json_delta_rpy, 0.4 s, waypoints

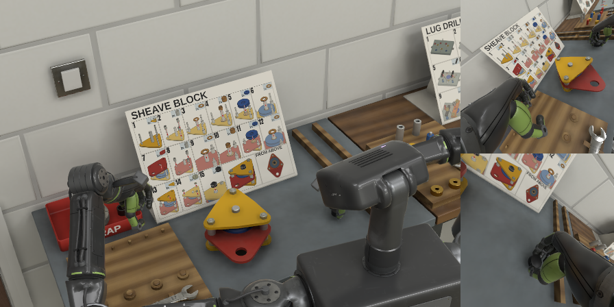R 427 -97 25, -1 0 -100, 100 -6 -1, 24, tips 16 27 124, 21 66 125, 4 66 126, -13 60 121, -28 62 109. L 397 387 166, -13 -23 -96, -89 46 0, 25, tips 16 -19 107, 16 -74 108, 6 -44 74, -10 -40 66, -21 -39 60. Base. Camera -752 471 1178, 78 -19 -60, -28 -96 -5

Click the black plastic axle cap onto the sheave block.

{"right": {"position": {"x": 1.0, "y": 8.5, "z": 73.1}, "rotation": {"roll": -0.1, "pitch": 0.0, "yaw": 4.7}, "grip": 0.09, "thumb": {"thumb_x": 0.9, "thumb_y": 18.5, "thumb_z": -5.3}, "index": {"index_x": -0.9, "index_y": -10.1, "index_z": -2.9}, "middle": {"middle_x": 0.1, "middle_y": -8.2, "middle_z": -2.9}, "ring": {"ring_x": 0.0, "ring_y": -0.2, "ring_z": 0.5}, "little": {"little_x": 0.1, "little_y": 0.0, "little_z": 0.0}}, "left": {"position": {"x": -0.1, "y": 0.0, "z": 0.1}, "thumb": {"thumb_x": 0.0, "thumb_y": 0.1, "thumb_z": 0.0}, "index": {"index_x": -0.5, "index_y": 0.1, "index_z": 0.0}, "middle": {"middle_x": 0.0, "middle_y": 0.0, "middle_z": 0.1}, "ring": {"ring_x": -0.1, "ring_y": -0.1, "ring_z": 0.1}, "little": {"little_x": -0.2, "little_y": 0.0, "little_z": -0.3}}}
